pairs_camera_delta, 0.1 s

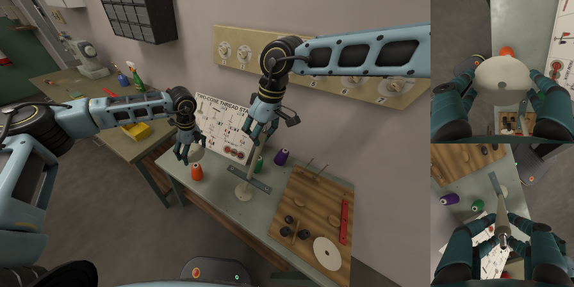R 130 -20 447, -2 69 72, -84 38 -39, 12, tips 19 -15 130, 19 14 131, -19 5 127, -19 -5 127. L -92 31 568, 0 68 73, 57 -60 56, 86, tips 19 51 132, 19 -51 132, -19 -52 132, -19 51 132. Base. Camera 675, 0 -68 -74

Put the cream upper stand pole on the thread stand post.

R: position x=+10 y=-2 z=+3 rotation rx=+0.0 ry=+23.4 rz=+25.4 grip=-12 thumb thumb_x=+0 thumb_y=+18 thumb_z=-8 index index_x=+0 index_y=-29 index_z=-16 middle middle_x=+0 middle_y=-17 middle_z=-10 ring ring_x=+0 ring_y=+18 ring_z=-10 | L: position x=+0 y=+0 z=+0 grip=-15 thumb thumb_x=-1 thumb_y=-15 thumb_z=+1 index index_x=+2 index_y=+21 index_z=+0 middle middle_x=+2 middle_y=+26 middle_z=+0 ring ring_x=+2 ring_y=-22 ring_z=+0 | base forward=+0 left=+0 turn_left=+0.0
